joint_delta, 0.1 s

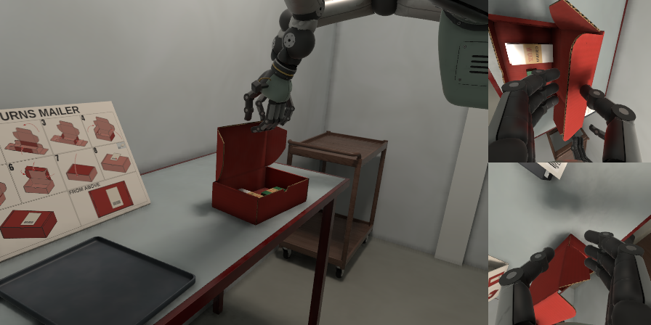R joints 104 17 -122 65 -63 28 -84, 659 -147 216, 0 12 -99, -71 -70 -8, 43, tips 0 -31 145, 23 29 147, 0 29 147, -23 29 147. L joints 112 18 -119 114 -63 -18 4, 561 71 242, 48 0 -88, 88 1 48, 30, tips 0 24 144, 23 -22 147, 0 -24 147, -23 -23 147. Torso joints 816. Base. Camera -49 841 407, 61 -74 -28, -76 -65 6

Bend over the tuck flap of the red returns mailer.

R499501502504501497503499t500501500i500501500m500500500r500500500 L544516528435488672420517t500510500i500493500m500494499r500494500 B500500500
